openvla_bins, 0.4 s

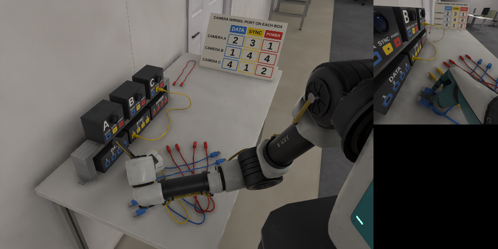R -159 147 946, -45 46 76, 58 -50 64, 3, tips 15 32 125, 17 56 126, 6 45 63, -10 42 56, -22 42 51. Base. Camera 722, 1 -79 -62

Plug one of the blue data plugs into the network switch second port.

123 126 138 128 128 128 0 128 124 130 128 132 130 128 128 128 128 129 127 128 128 128 128 128 128
